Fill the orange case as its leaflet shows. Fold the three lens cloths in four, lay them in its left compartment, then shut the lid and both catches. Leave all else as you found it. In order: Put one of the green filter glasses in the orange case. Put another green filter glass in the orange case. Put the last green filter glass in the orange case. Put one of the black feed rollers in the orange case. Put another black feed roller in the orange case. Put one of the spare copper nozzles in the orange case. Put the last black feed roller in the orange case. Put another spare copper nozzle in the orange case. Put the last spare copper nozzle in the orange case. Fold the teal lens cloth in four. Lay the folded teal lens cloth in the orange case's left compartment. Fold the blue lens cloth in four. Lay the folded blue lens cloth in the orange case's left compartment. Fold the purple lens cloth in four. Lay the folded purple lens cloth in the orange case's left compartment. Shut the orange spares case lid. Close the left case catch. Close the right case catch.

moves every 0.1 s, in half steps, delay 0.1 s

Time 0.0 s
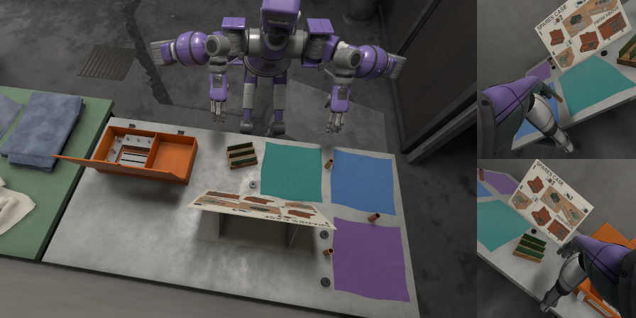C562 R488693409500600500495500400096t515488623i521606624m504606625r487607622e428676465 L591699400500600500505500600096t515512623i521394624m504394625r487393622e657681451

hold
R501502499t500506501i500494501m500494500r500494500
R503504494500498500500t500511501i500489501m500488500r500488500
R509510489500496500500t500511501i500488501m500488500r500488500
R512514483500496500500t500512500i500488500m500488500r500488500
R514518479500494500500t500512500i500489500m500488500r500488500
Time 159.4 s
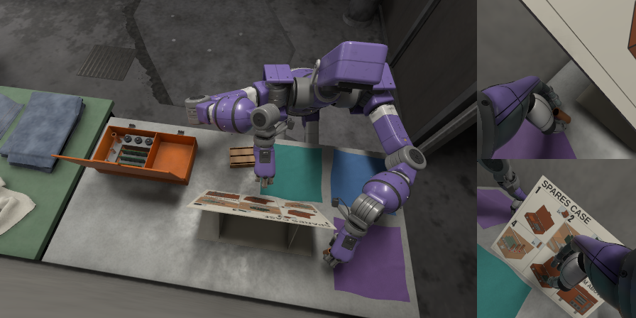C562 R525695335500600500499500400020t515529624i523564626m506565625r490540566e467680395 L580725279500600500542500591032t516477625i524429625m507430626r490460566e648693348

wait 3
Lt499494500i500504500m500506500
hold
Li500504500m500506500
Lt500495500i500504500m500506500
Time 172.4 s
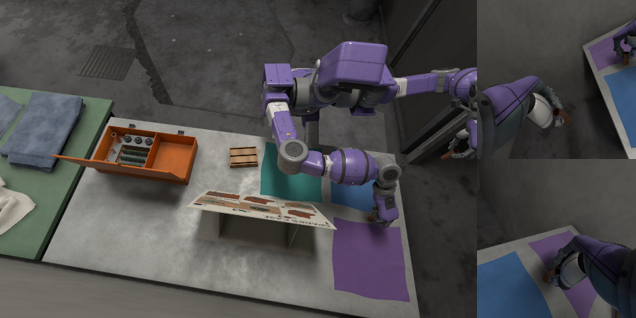C562 R629725309500600500529500404011t515533624i524557625m506561625r490541558e547681347 L695692358500600500479500598012t515468624i523440625m506442625r489457556e713688438

R499446501 L472498488
R493434504 L464498484501504501500
R472434517500502500500 L454500483501504501500
R451440532500504500500 L447500481500506500500
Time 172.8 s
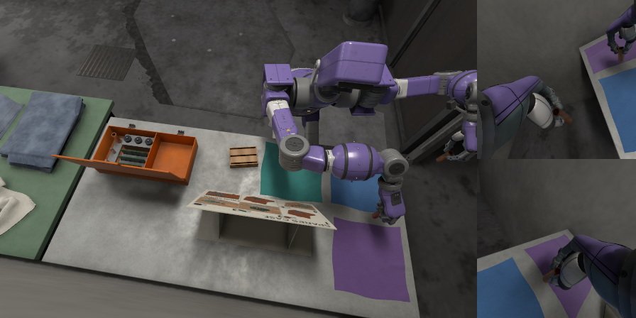C562 R627713310500600500529500404011t515533624i524557625m506561625r490542556e547676348 L689692355500600500481500598012t515468624i523440625m506442625r489457556e713687434

R430454543500508500500t502513496m499493497r500501500 L444498481t500488497
R420462549500508500500t502514496i499494498m499492497 L446500479500504500500
R414466555500508500500t502516495i498493498 L444500478500506500500
R414466555501510501500t502516494i498492497m500491496 L447500478500506500500
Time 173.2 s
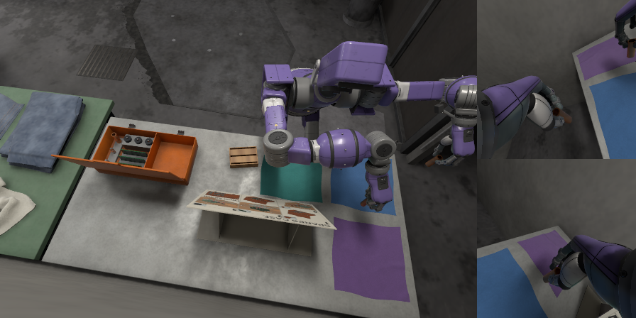C562 R613703320501600499524499403010t516534624i524557625m506561625r490543556e534670349 L677692351500600500485500599012t514468624i523440625m506442626r489457556e714686424

R416466553501510501500 L446500479500506500500
R414468552501510501500 L446500479
R411476542501510501500 L446500479500504500500
R402482533501510501500 L444498478500506500500
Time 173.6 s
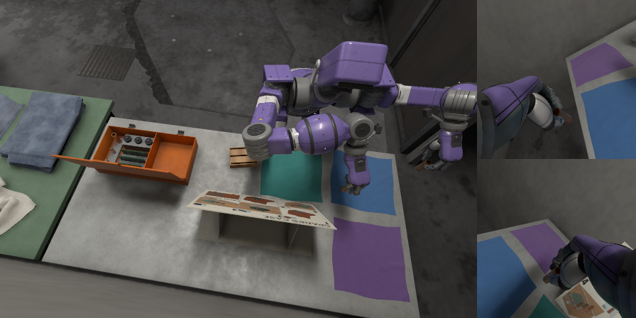C562 R595696331500600499517499402010t516534624i524556625m506561625r490543556e518666353 L665692346500600500488500599012t514468624i523440625m506442626r489457556e713685411

R397490521501510501500 L446498479500506500500e484490447
R393492514501510501500 L446500479500506500500
R393496511501510501500 L446500479500506500500
R393496511503510500500 L444500478
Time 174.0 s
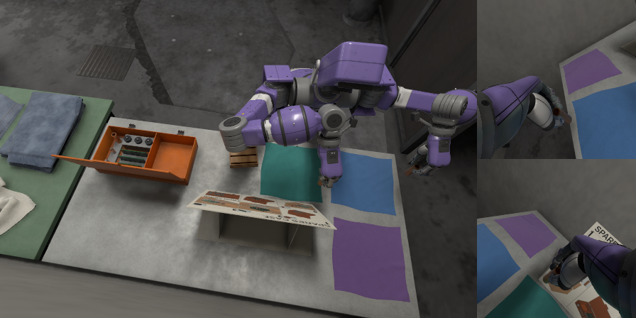C562 R576694334500600499511499401010t516534624i524556625m506561625r490543556e500668361 L655692342500600500492500600012t514468624i523440625m506442626r489457556e709683399

R395496510503510500500 L444500478499504501500
R396496511501510501500 L447500478499506501500
R395496510500510503500e428520575 L447500478500506500500
R396496511501510501500e435520579 L447500481500504500500e472480458
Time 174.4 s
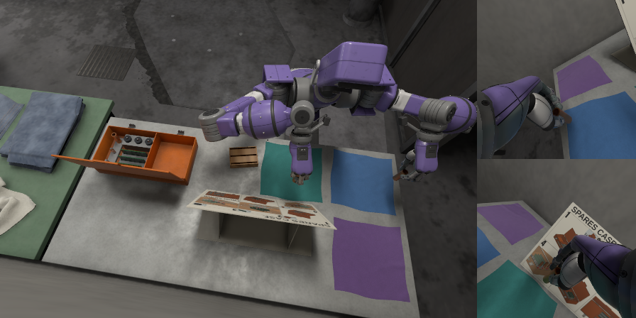C562 R551693337500600499503499400010t516534624i524556625m506561625r490543556e483673374 L642692337500600500496500600012t514468624i523440625m506442626r489457556e703682387

R403496510500508500500e445522576 L450498481500504500500e473470471
R419496510500508500500e459518565 L458498484500504500500t500487496
R437496506e471518548 L469500487t500488496
R459498503501504501500e485508531 L479500492499502501500
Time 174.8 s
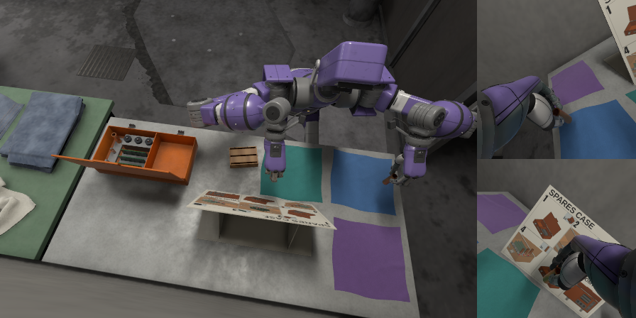C562 R532692339500600499497499400010t516534624i524556625m506561625r490543556e471677390 L632692333500600501499499600012t514468624i523440625m506441626r489457556e697677379

R479500501e491504517 L489500494
Re497500506 L496500498
hold
hold
hold
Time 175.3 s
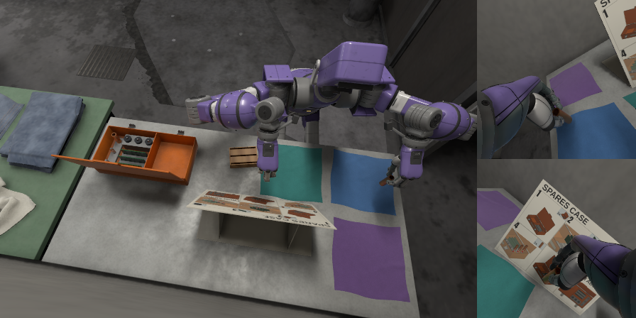C562 R528692339500600500496500400010t516534624i524556625m506561625r490543556e468678394 L630692333500600500500500600012t514467624i523440625m506441626r489457556e696677377

B500498499
Rt501515495i499493498 B499496496
B499493494
B499489491
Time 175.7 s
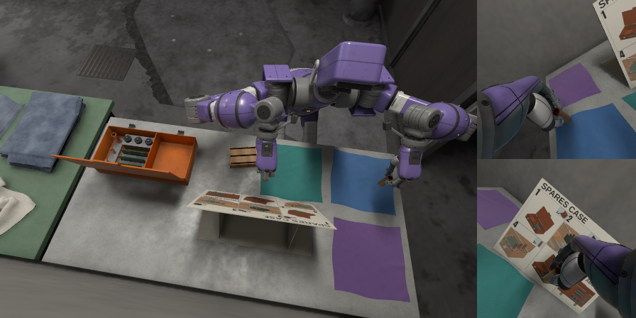C562 R526692340500600500495500400010t516534624i524556625m506561625r490543556e467678394 L628692332500600500500500600012t514467624i523440625m506441626r489457556e695677376

L500500500501500499500 B498486489
B497483486
L499498501 B497481484
B497478481
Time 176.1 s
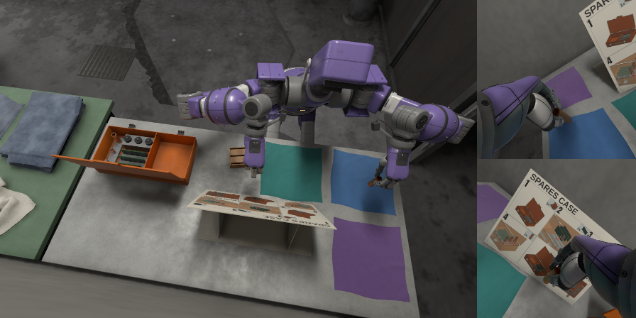C562 R516692343500600500491500400010t516534624i524556625m506561625r490543556e460678399 L618692332500600501504499600012t514467624i523440625m506441626r489457556e686677374

B496475479
Lt502488497 B495473477
B495471476
B495469473
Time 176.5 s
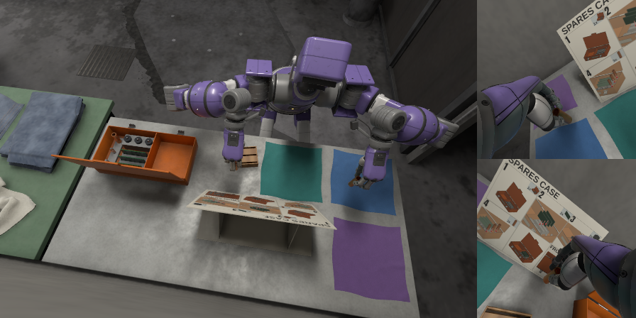C562 R498692350500600500485500401010t516534624i524556625m506561625r490543556e447678409 L600692332500600501510499599012t514468624i523440625m506441626r489457556e671677369

B495467472
B494465470
B494463469
B494462468
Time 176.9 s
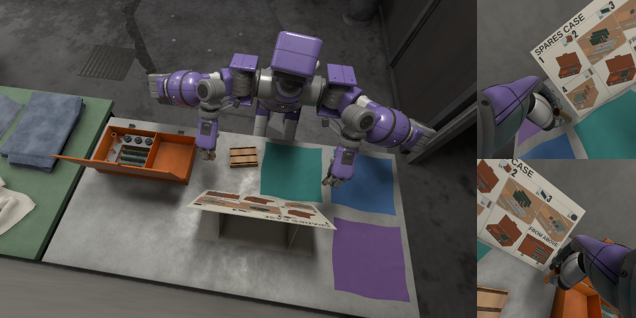C562 R476692360500600500477500403010t516534624i524556625m506561625r490543556e430678423 L576692334500600501519499598012t515468624i523440625m506441626r489457556e651677365

B493461467
B493461466
B493461467
B493460467
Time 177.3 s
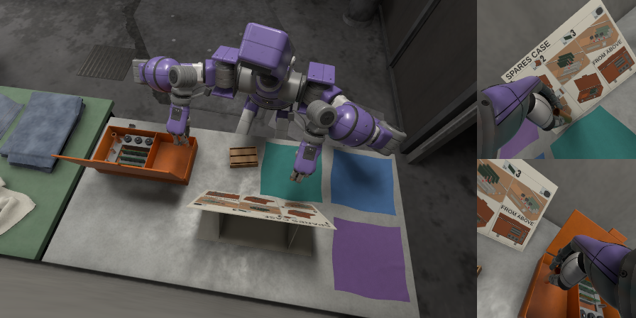C562 R451692375500600500467500406010t516534624i524556625m506561625r490543556e412678441 L548692339500600500528499596012t515468624i523440625m506441626r489457556e626677362

B493460466
B493460465
B493460466
B494461467
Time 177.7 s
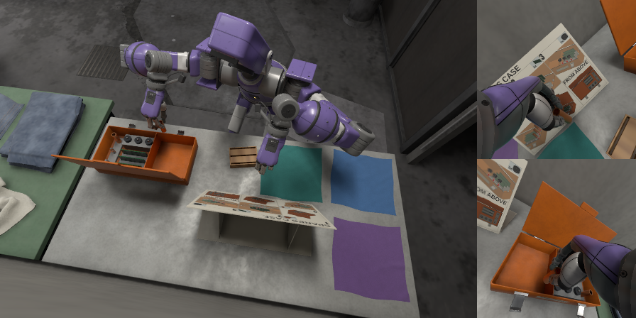C562 R428692392500600500458500409010t516534624i524556625m506561625r490543556e396678462 L520692346500600500538499593012t515468624i523440625m506441626r489457556e600677362

B494463469
B494463469
B494464469
B494466471
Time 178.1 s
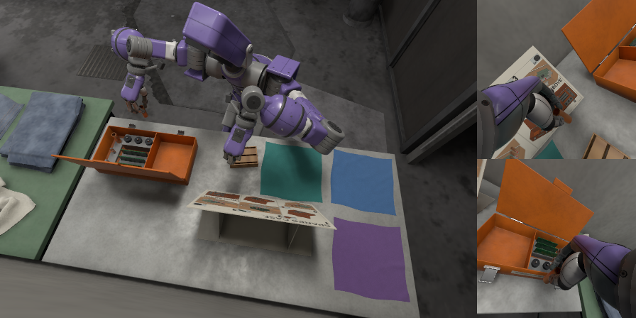C562 R407692410500600500450500414010t516534624i524556625m506561625r490543556e381678483 L495692356500600500546499589012t515468624i523440625m506441626r489457556e575677364

Lt500488496 B495468473
B495471475
B495472476
B496474479
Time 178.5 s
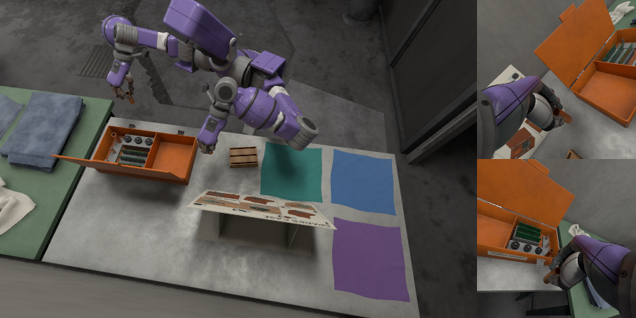C562 R391692427500600500443500418010t516534624i524556625m506561625r490543556e371678502 L474692366501600500553499585012t514467624i523440625m506441626r489457556e555677368

B497477481
B497480483
B497482484
B498485487
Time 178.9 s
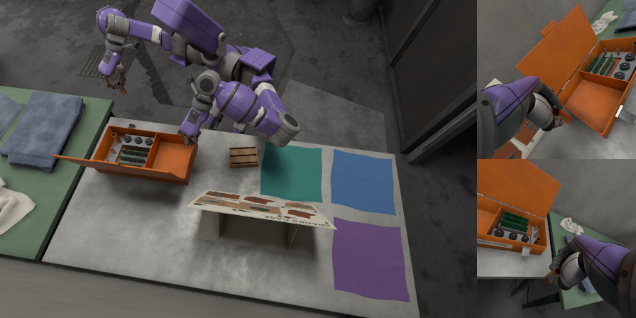C562 R381692439500600500438500421010t516534624i524556625m506561625r490543556e365678517 L460692374501600500558499582012t514467624i523440625m506441626r489457556e540677371

B498489490
B499492493
B499495496
hold
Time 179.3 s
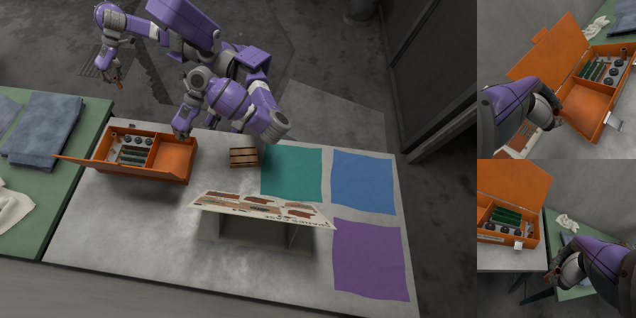C562 R376692445500600500436500423010t516534624i524556625m506561625r490543556e362678524 L454692378501600500560499580012t514467624i523440625m506441626r489457556e533677374

hold
hold
hold
hold
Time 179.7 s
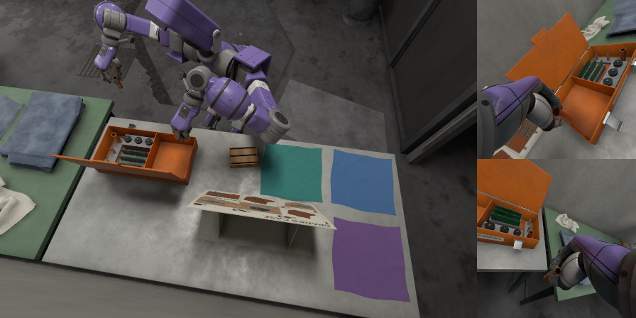C562 R376692446500600500436500423010t516534624i524556625m506561625r490543556e362678525 L454692378500600500560499580012t514467624i523440625m506441626r489457556e532677374

R499502490t500515496i498492497m500490496
R500502476500498500500
R496504460500496500500
R495506450497496500500
R495508436497494500500
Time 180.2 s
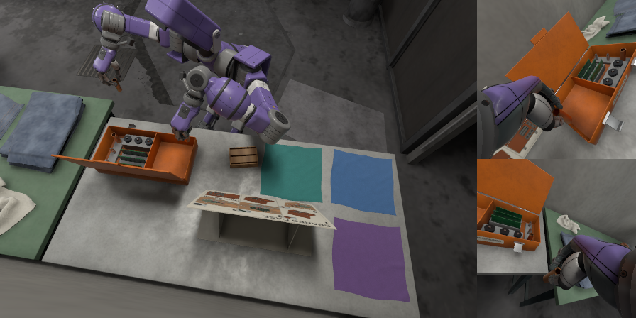C562 R376693441500600500437500422010t515533624i524555625m507561625r490543556e361678521 L454692378500600500560500580012t514467624i523440625m506441626r489457556e532677374

R496508430497494500500t502516494i498494497
R496510428499494501500
R493510428499494501500
R494508426497494500500
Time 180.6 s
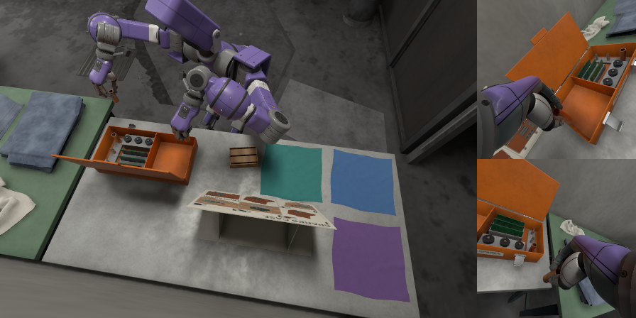C562 R375694427500600499441499420010t515533624i524556625m507561625r490543556e360678509 L454692378500600500560500580012t514467624i523440625m506441626r489457556e532677374

R494508426497494500500e503494448
R496508428497492500500
R494508426497492500500
R494510426497494500500
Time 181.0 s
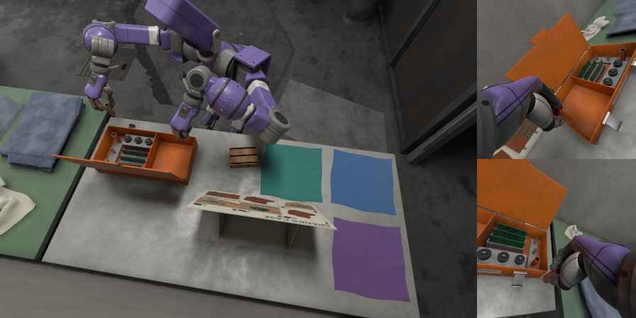C562 R373696411500600498445499417010t515533624i523556625m507561625r490543556e360677498 L454692378500600500560500580012t514467624i523440625m506441626r489457556e532677374

R493510428497494500500
R494510426497494500500
R493510428497494500500
R496516433496494501500
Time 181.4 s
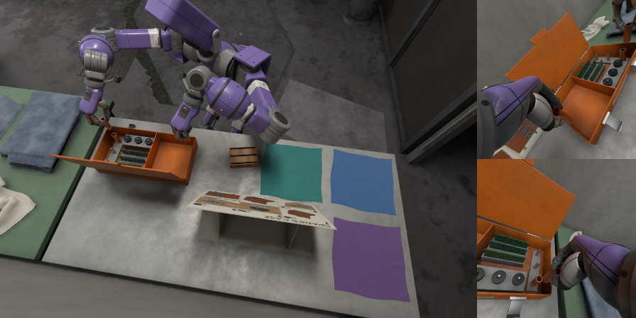C562 R372698397501600498448498414010t515533624i523556625m507561625r490543556e363678485 L454692378500600500560500580012t514467624i523440625m506441626r489457556e532677374

R497526443
R496538460499498501500
R498544477
R499540487
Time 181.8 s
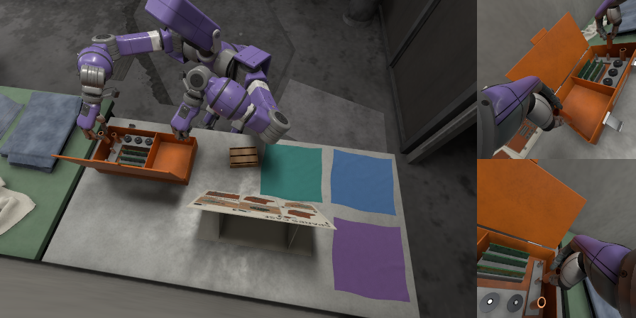C562 R371704383501600496452497413010t515533624i523556625m507561625r490543556e365680476 L454692378500600500560500580012t514467624i523440625m506441626r489457556e532677374

R500530492
R500514494t503516495i499494498m499490495
hold
hold
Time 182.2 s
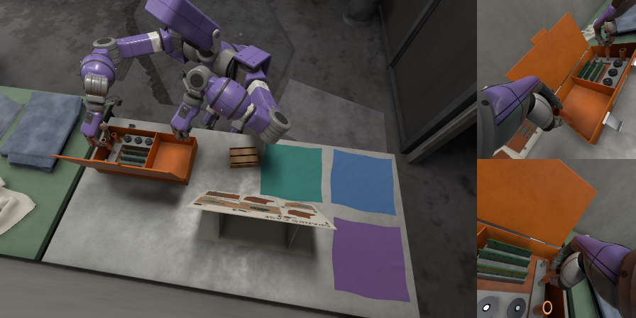C562 R371710381501600496452497413010t515533624i523556625m507561625r490543556e365683475 L454692378500600500560500580012t514467624i523440625m506441626r489457556e532677374

hold
hold
R500500500
R500502500
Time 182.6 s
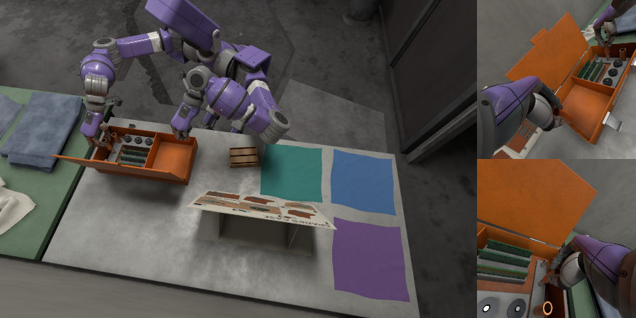C562 R371710381501600496452497413010t517533624i524556625m506560624r490543556e365683475 L454692378500600500560499580012t514467624i523440625m506441626r489457556e532677374

R500504500
R500506500
R500508500 Lt501488497m500504499
R500510500t500516495m499491496
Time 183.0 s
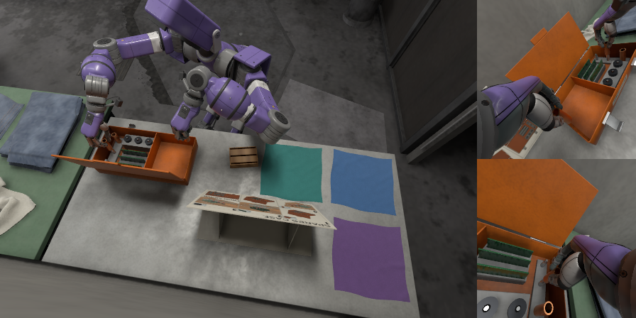C562 R371711381501600496452497413010t517533624i524556625m506560624r490543556e365684475 L454692378500600500560499580012t514467624i523440625m506441626r489457556e532677374

R499510501
R499510501
R499510499
R499510499
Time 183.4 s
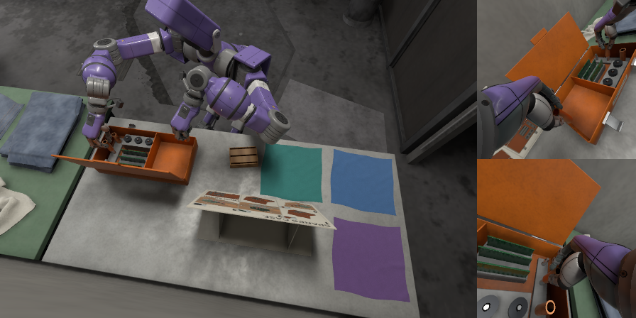C562 R371713381501600496452497413010t517534624i524556625m506560624r490543556e365685476 L454692378500600500560500580012t514467624i523440625m506441626r489457556e532677374

R500512500
R500512500
R500510500
R500510500
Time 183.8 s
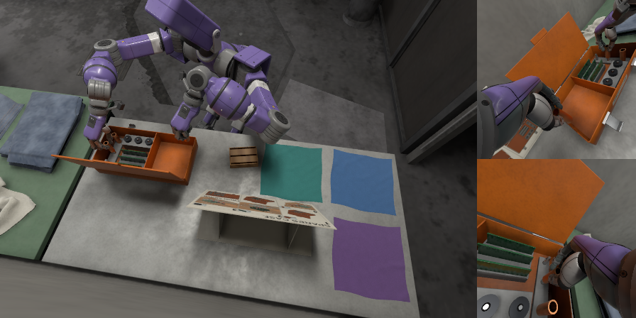C562 R371716381501600496452497413010t517534624i524556625m506560624r490543556e365686476 L454692378500600500560500580012t514467624i523440625m506441626r489457556e532677374

R500510500t499515495
R500512500
R500512500
R499510501
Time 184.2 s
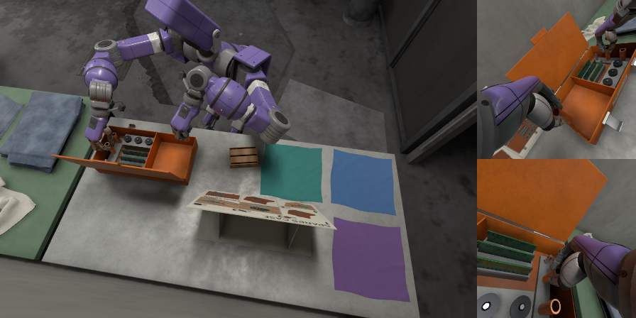C562 R371718381501600496452497413010t516534624i524556625m506560625r490543556e365687476 L454692378500600500560500580012t514467624i523440625m506441626r489457556e532677374

R497510500
R499510499
R500512500
R499510501
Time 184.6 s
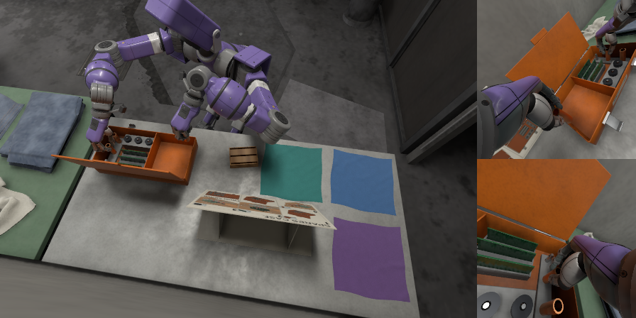C562 R371720381501600496452497413010t516534624i524556625m506560625r490543556e365688476 L454692378500600500560500580012t514467624i523440625m506441626r489457556e532677374

R497508500
R500500500
hold
Lt502488496m500506497
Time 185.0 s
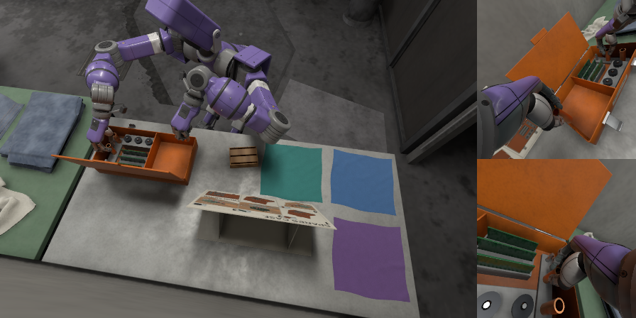C562 R371720381501600496452497413010t516534624i524556625m506560625r490543556e365688476 L454692378500600500560500580012t514467624i523440625m506441626r489457556e532677374

hold
hold
Rt498515495
R497500500t499508498i499497499m500495498
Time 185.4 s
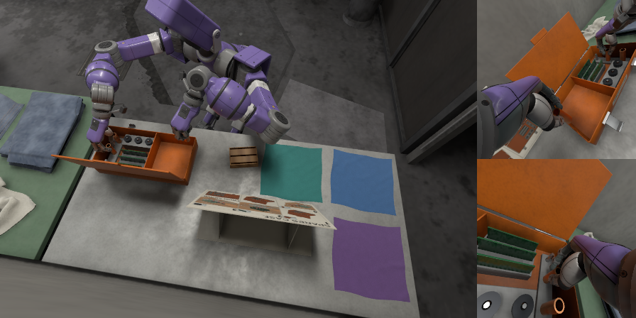C562 R371720381501600496452497413010t516534624i524556625m506560625r490543556e365688476 L454692378500600500560500580012t515467624i523440625m506442626r489457556e532677374

Rt501500500i500500501m500499500 Lm500504499
Rt500499500i500501500m500501500
Rt500499500i500501500m500502500
Rt499499499i500502499m500502499
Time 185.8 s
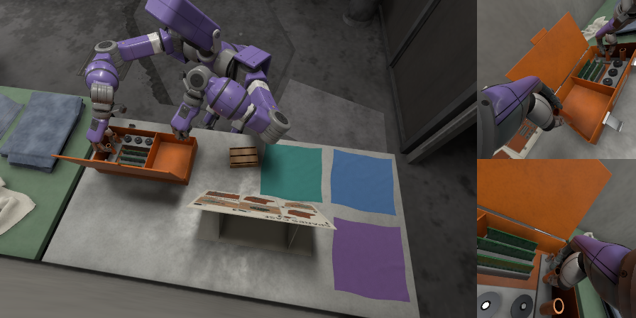C562 R371720381501600496452497413013t517531625i524557626m506562625r490543556e365688476 L454692378500600500560500580012t515467624i523440625m506441626r489457556e532677374

Rt500498500i500503500m500503500
Rm500501500
Rt500499500i500501500
Rm500499500
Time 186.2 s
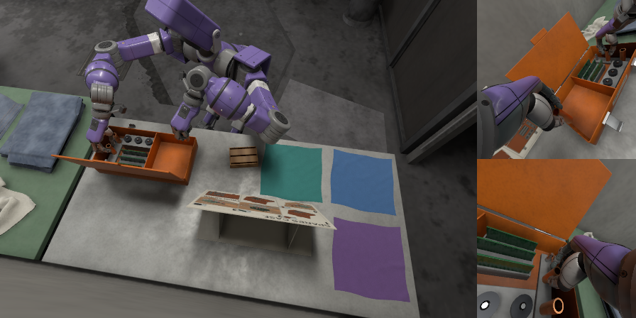C562 R371720381501600496452497413018t516529624i524560625m506564625r490543556e365688476 L454692378500600500560499580012t515467624i523440625m506441626r489457556e532677374

Lt500488497m500505498
hold
hold
R500488500
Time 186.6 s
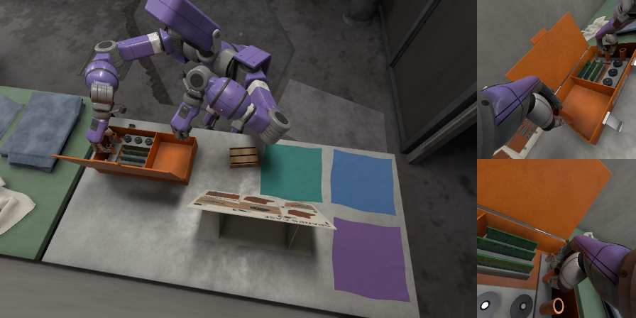C562 R371720381501600496452497413017t516529624i524560625m506563625r490543556e365688476 L454692378500600500560500580012t514467624i523440625m506441626r489457556e532677374

R501474501
R503456503
R504448510
R503450533500502500500t499500500i500503500r500499504
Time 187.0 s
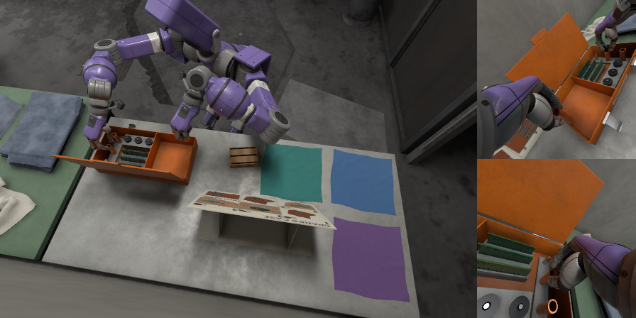C562 R371714381501600496452497413017t516529624i524560625m506563625r490543556e365686476 L454692378500600500560499580012t514467624i523440625m506441626r489457556e532677374

R501462557501504499500m500501500r500498506
R500472574501506499500i500503500r500497507
R500478582503506500500r500499505
R499480585503506500500r500500504
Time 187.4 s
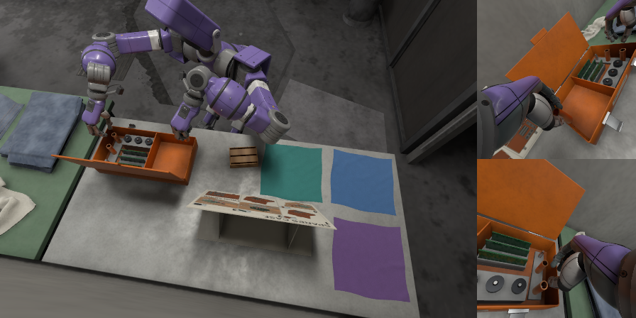C562 R372706394501600496449497414019t516529624i524563625m506564625r490540563e362682484 L454692378500600500560499580012t514467624i523440625m506441626r489457556e532677374

R501480584503506500500
R501480586503506500500
R501482586503506500500
R501482586504506499500
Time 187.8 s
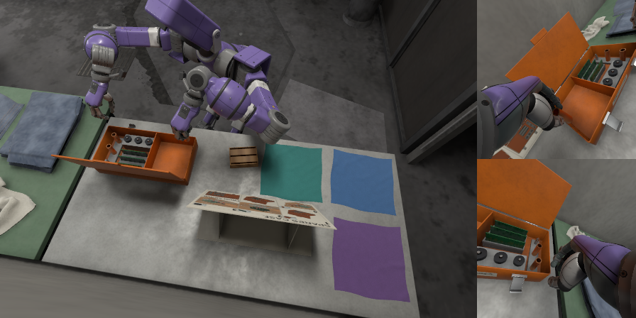C562 R372702412500600497445497416019t515529624i524564625m506564625r490541566e360681498 L454692378500600500560499580012t514467624i523440625m506441626r489457556e532677374

R501480586504506499500
R501480584
R499480585503506500500
R500482576
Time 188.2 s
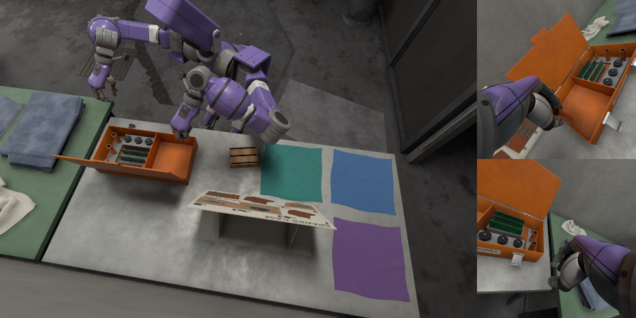C562 R372698430500600498442499418019t515529624i524564625m506564625r490541566e359681513 L454692378500600500560499580012t514467624i523440625m506441626r489457556e532677374

R500486565501504499500 Lt501488496m500506497
R501490551503504497500
R501492534
R499494517
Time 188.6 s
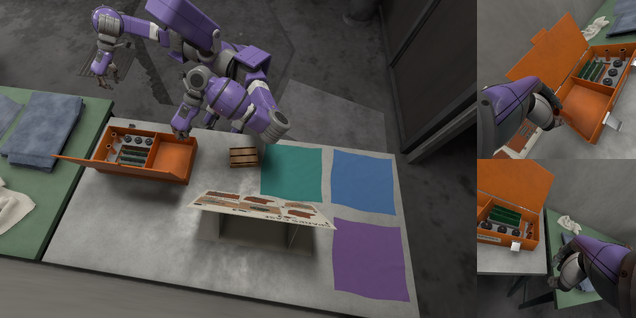C562 R372695443500600499439500421019t515529624i524564625m506564625r490541566e361681525 L454692379500600500560499580012t514467624i523440625m507441626r489457556e532677374

hold
hold
hold
L489500500
L475502499500498500500
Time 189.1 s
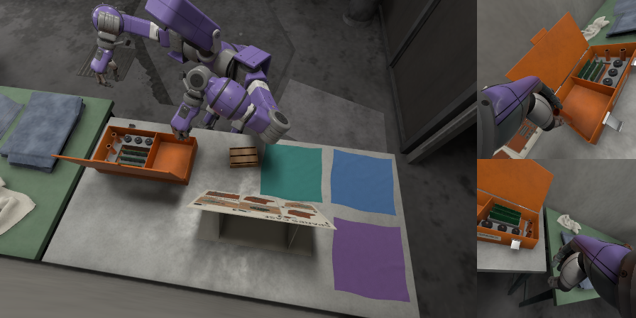C562 R372695444501600500439500421019t515529624i524564625m506564625r490541566e362681526 L454692378500600500560499580012t514467624i523440625m507441626r489457556e532677374

L458502495500496500500e469484496
Re501494504 L445502494499496499500e458474498
L434502493497496500500t502487496i499508497e441478498
L425504493499494501500t502488497i499507498
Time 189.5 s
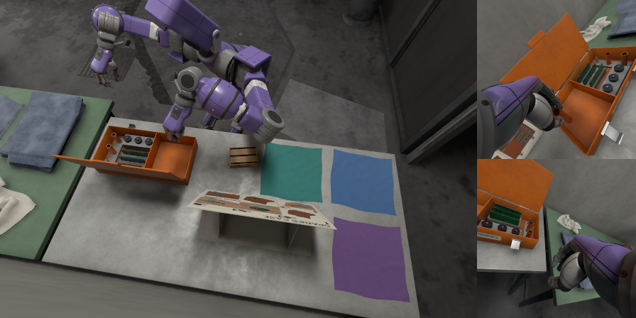C562 R372695444501600500439500421019t515529624i524564625m506564625r490541566e362681526 L447692378501600500559499581012t514467624i523440625m507441626r489457556e525674373

R500502500 L422506493500494500500t502486496i499508497
L422506493499494499500t501484495i498509497m499507497
L420504493497494500500t501483495m499508497
L420504493499494501500
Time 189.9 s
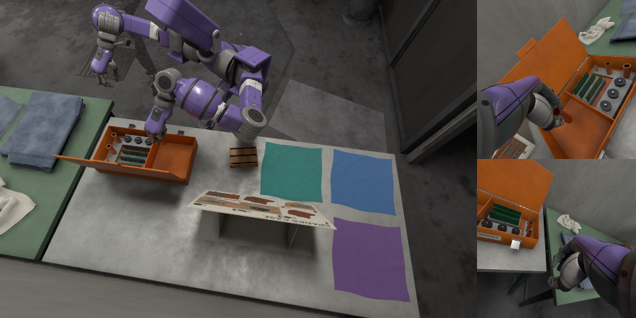C562 R372695444501600500439500421019t515529624i524564625m506564625r490541566e362681527 L431693376502600500556499583012t515467624i524441625m507442626r489457556e509672373

L422504493499494501500
L421506491499494501500i498510496
L420504493497494500500e430488524
L420504493497494500500
